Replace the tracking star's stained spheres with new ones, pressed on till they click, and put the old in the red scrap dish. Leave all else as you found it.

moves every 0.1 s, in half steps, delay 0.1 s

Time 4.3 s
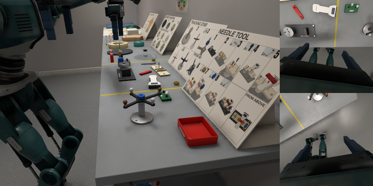C524 R441520403500600500492500400110e380455360 L475533475500600501492501400110e445484543

hold
B500499500
B501496501
B503492502
B505488504
B506484505
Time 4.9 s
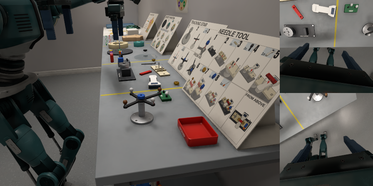C524 R441520402500600500492500400110e380455358 L476533473500600501493501400110e445484541

B507480506
B508477506
B510474507
B511472508
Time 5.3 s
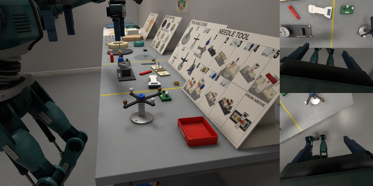C524 R445520394500600500494500400110e385455350 L478533467500600501494501400110e446484534

B511470509
B512467510
B513465510
B514464510
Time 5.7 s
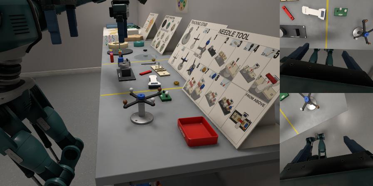C524 R451520383500600500497500400110e392455337 L482533456500600501497501400110e449484523

B514464511
B514463511
B514463511
B514463511
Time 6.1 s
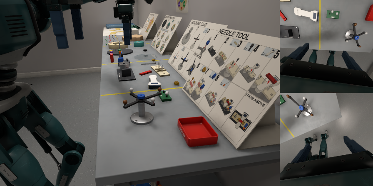C524 R459520370500600500500500400110e402455322 L488533444500600501501501400110e452484509

B513464510
B512465510
B512467510
B512469509
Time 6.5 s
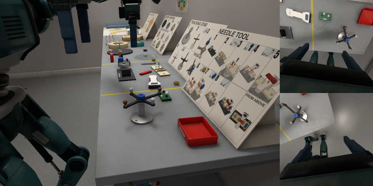C524 R468520356500600500503500400110e412455307 L494533432500600501504501400110e456484496

B511472508
B510474508
B508477507
B507480506
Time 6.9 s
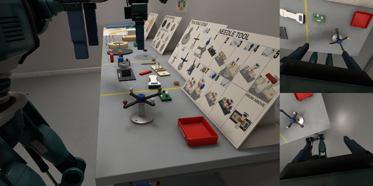C524 R475520346500600500506500400110e420455295 L499533422500600501507501400110e459484485

B506484504
B505488503
B503491503
hold
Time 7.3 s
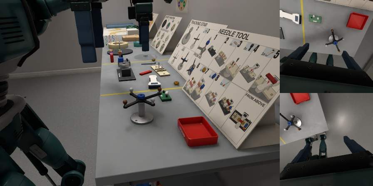C524 R479520340500600500507500400110e425455289 L502533416500600501508501400110e461484479

hold
hold
hold
hold
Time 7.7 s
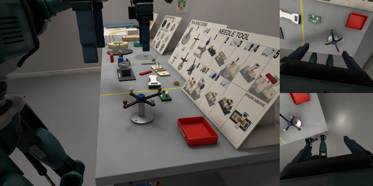C524 R479520340500600500508500400110e426455288 L502533416500600501508501400110e461484478

R491516479500500500460 L507510514500500500460
R480534459500500500460 L512520532500500500460
R471548438500500500460 L521532550500500500460
R465558425500500500460 L527540563500500500460
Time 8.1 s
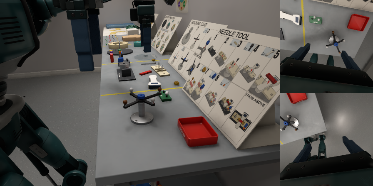C524 R477524335500600500508500400098e423458284 L504535419500600501508501400098e461486481

R463562420500500500460 L531546572500500500460
R465560425499500502460 L530544569500500500460
R473546442499500502460 L522534554500500500460
R482530463499500502463 L515522534500500500463
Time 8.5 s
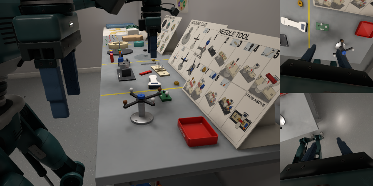C524 R469537319500600501508501400062e412478269 L510545434500600501508501400062e459492489

R487522473e483566483 L512516526
R490522475497500500500e477516493 L510516525
R488522474e466464502 L510516525
R483524467e454440508 L512518529
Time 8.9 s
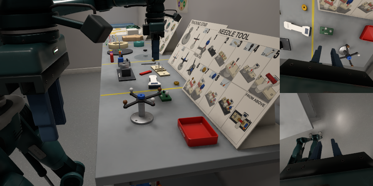C524 R466543312500600500508500400026e407491265 L513549441500600501508501400026e458494492

R477542451 L517528544
R472560441 L524538558498500499500
R485566468 L527538558
R505562510 L522532548
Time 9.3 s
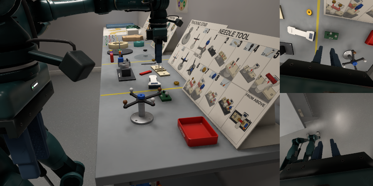C524 R462552302500600500508500400025e397479268 L516555451500600500508500400025e456498495

R522544545 L515522532
R530520566 L509512521
R532508570 L505506512
R532504570e573670513 L503504505
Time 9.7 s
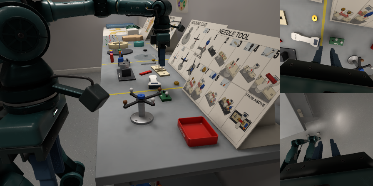C524 R465561310500600500508500400025e406494265 L520560459500600500508500400025e455500497

R534502571e583638535
R538500581500500500500e596596548 L500500500
R543500590e603560558
R547498599e605530562
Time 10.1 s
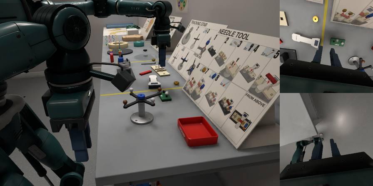C524 R473562326500600500507500400025e425525271 L520561459500600500508500400025e455501497

R547500599e598510564
R545500597e590492562
R545498597e584476565
R545498597e579466568
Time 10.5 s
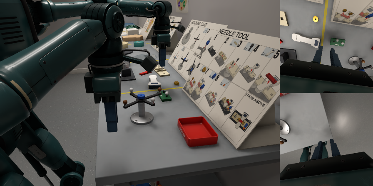C524 R483562348499600500508500400025e448528286 L520561459500600500508500400025e455501497

R545498597e572460570
R547498596e564466576
R547500596
R545500597
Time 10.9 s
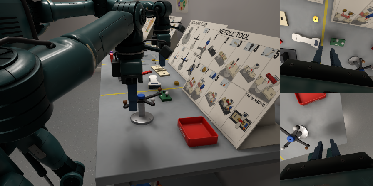C524 R494561369499600499508499400025e464520302 L520561459500600500508500400025e455501497

R547500599
R545502597
R545504597
R542506592
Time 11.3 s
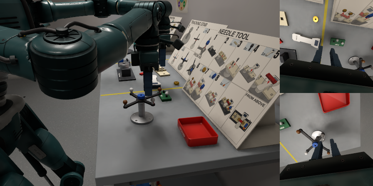C524 R504561391499600499508499400025e473519324 L520561459500600500508500400025e455501497

R537506580
R528508559
R520510538
R511508520
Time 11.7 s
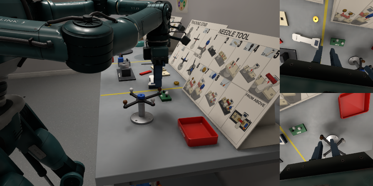C524 R512562408499600499508499400025e476516344 L520561459500600500508500400025e455501497

hold
hold
R500502500
R502508504
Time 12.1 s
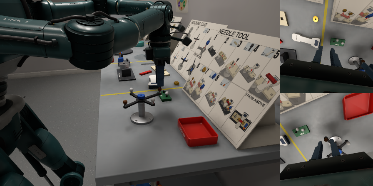C524 R513563411500600500508500400025e476516347 L520561459500600500508500400025e455501497

R502514507500498500500
R500518506
R500522503
R500520500
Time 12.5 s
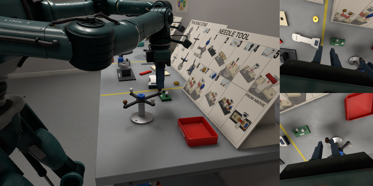C524 R514566412500600500508500400025e475517348 L520561459500600500508500400025e455501497

R500516500
R500512500
hold
R500502500
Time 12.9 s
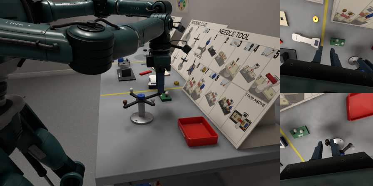C524 R514570412500600500509500400025e475519348 L520561459500600500508500400025e455501497

R500500500501500498474
hold
hold
hold
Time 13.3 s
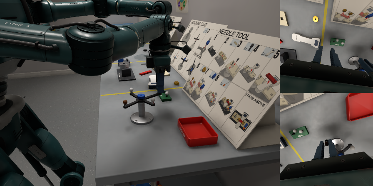C524 R514570411500600500508500400013e475519347 L520561459500600500508500400025e455501497

hold
hold
R499486504
R502474501
R514472481
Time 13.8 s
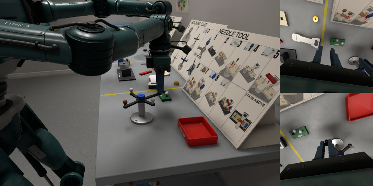C524 R514569412500600500508500400013e475519347 L520561459500600500508500400025e455501497

R528484453
R541500435
R546510426
R546518426
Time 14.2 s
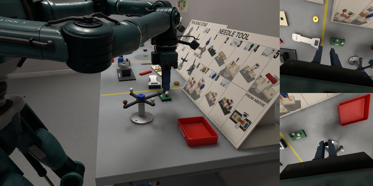C524 R519566403500600501509501400013e476516342 L520561459500600500508500400025e455501497

R547524424
R544530427
R540534432
R533536447
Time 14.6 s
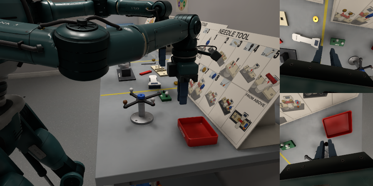C524 R530571386500600501509501400013e475517334 L520561459500600500508500400025e455501497

R524536460
R515530476
R506522490
R503512497
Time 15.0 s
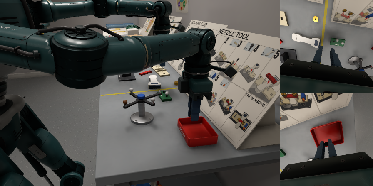C524 R535578377500600500509500400013e474520332 L520561459500600500508500400025e455501497

R500504500
hold
hold
R505508497
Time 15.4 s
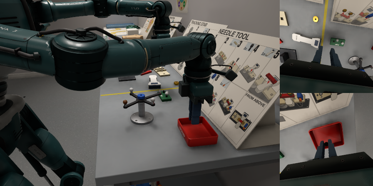C524 R535580377500600500509500400013e474521333 L520561459500600500508500400025e455501497

R510518495
R505526497
R501530498
R500530500
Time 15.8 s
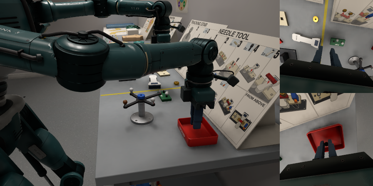C524 R537584376500600500509500400013e474522334 L520561459500600500508500400025e455501497

R500524500
R500514500
R500508500500500500514
R500504500500500500513
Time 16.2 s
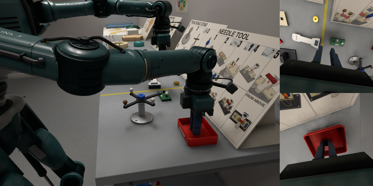C524 R537589376500600500508500400013e474524335 L520561459500600500508500400025e455501497

hold
hold
hold
hold
R500486500 L501512480500484500500
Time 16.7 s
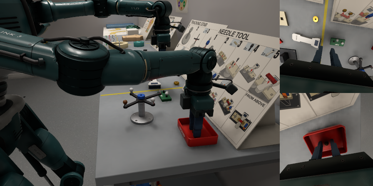C524 R537589376500600500509500400026e474524335 L520561459500600500508500400025e455501497

R499470502 L504526459499470502500
R486454504e501490480 L508544438499466502500
R471440506 L510556427500466500500
R449438514 L508556430500466500500
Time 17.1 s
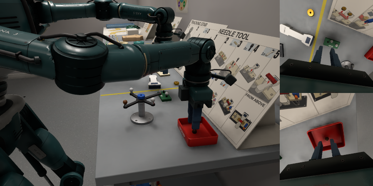C524 R534581377500600500508500400026e474522333 L522568449500600500529500404025e459503492

R430440519 L506550444500466500500
R419446520 L505540464500466500500
R415452522 L503530481500470500500
R411460523 L501516493500482500500
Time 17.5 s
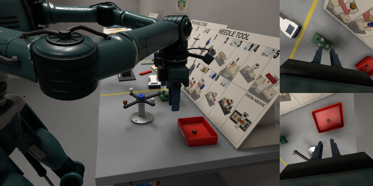C524 R519568381501600500509500400026e473520322 L523578438500600500553500415025e463509482

R407466525
R407472525
R408480524e499486489
R418492522e501486496
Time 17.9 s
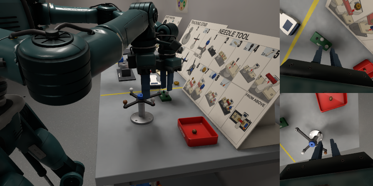C524 R499561386501600501509500400026e471519317 L523580438500600500557500418025e463510481

R433502519
R457514513
R476518506
R490512502
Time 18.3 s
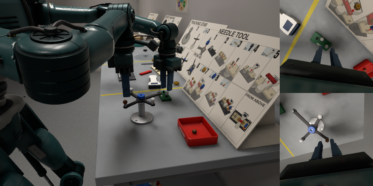C524 R486562389501600500508500400026e471518316 L523580438500600500557500418025e463510481

hold
R500502500
hold
hold
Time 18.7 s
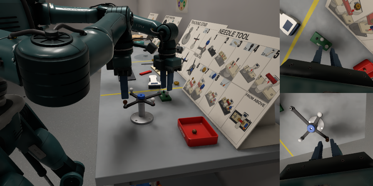C524 R485563389500600501508501400026e471519316 L523580438500600500557500418025e463510481

hold
R498506496 L501514498
R497512495 L503528500
R498518496499502502500 L501528498
R500520497 L500520500
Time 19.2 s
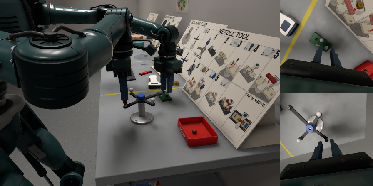C524 R485565389500600501509501400026e470520315 L523583438500600500557500418025e463512480

R500520500500500500500 L500514500
R500516500 L500510500
R500510500
R500506500
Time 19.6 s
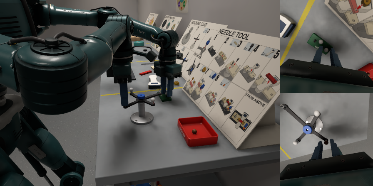C524 R485569388500600500508500400026e470522315 L523586438500600500557500418025e463513479

hold
hold
L500500500500500500474
hold
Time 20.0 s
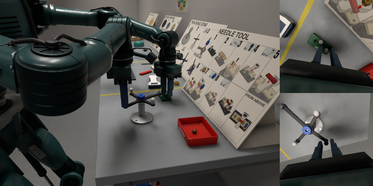C524 R485570388500600500508500400026e470522315 L523586438500600500557500418025e463513479

hold
hold
R500500500500500500474
hold
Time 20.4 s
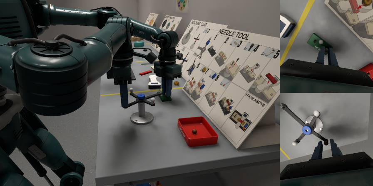C524 R485570388500600500508500400026e470522315 L523586438500600500557500418012e463513479

hold
hold
hold
hold
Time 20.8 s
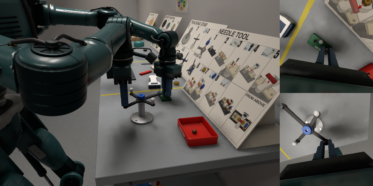C524 R485570388500600500508500400013e470522315 L523586438500600500557500418012e463513479

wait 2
R500486500
R504472498
R526466494500500497500
R556470487500500494500 L500498500
R578484483500500494500 L500488500
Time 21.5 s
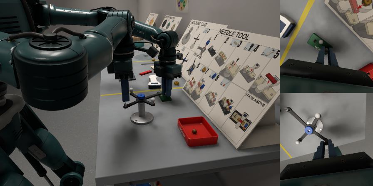C524 R487565388501600500508500400013e470519315 L523586438500600500557500418012e463513479

R594500480501500493500 L498472499
R599510480501500493500 L495460485
R601516479501500493500 L489450470
R599522477501500493500 L482446453e505464488
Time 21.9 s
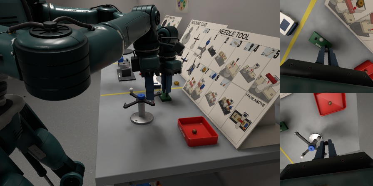C524 R507564384505600500508500400013e471517316 L523581436500600500557500418012e463511480

R596526477501500493500 L479446442
R595530479499500492500 L477450435
R591536481499500492500 L477456435
R578538486499498492500 L479464442
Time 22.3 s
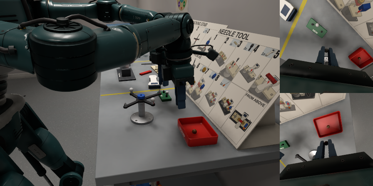C524 R528569379509600501507500400013e473516323 L518569424500600500557500418012e465504476

R560538489501498493500 L482478453
R538534493 L489492467
R518528497501500496500 L493502481
R507516501500500497500 L497504492
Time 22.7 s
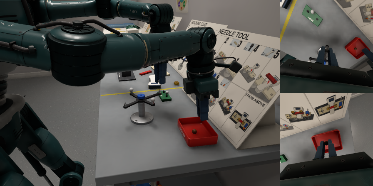C524 R542577376513599501508500400013e474518331 L515563413500600500557500418012e466501470

hold
hold
hold
hold
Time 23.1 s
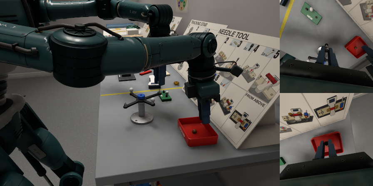C524 R543579376514599501508500400013e474519332 L514564412500600500557500418012e466501470

R498518499 L498512499
R498536499 L500522497
R500538500 L500524497
R500532500 L500518500
